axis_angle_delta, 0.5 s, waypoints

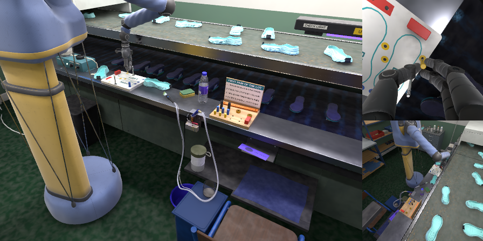R 677 -107 821, 7 4 -100, 96 26 8, 1, tips 0 -14 176, 15 13 179, -15 5 176. Base. Camera -1011 -1080 1562, 80 24 -55, 30 -96 1

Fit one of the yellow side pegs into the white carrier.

position: -0.1 0.5 -0.5; rotation: -0.16 -0.50 -0.85 0.2; gripper: 0.0; thumb: 0.0 0.6 -0.2; index: 0.0 -1.2 -0.5; middle: 0.0 0.0 0.0
base: 0.0 0.0 0.0
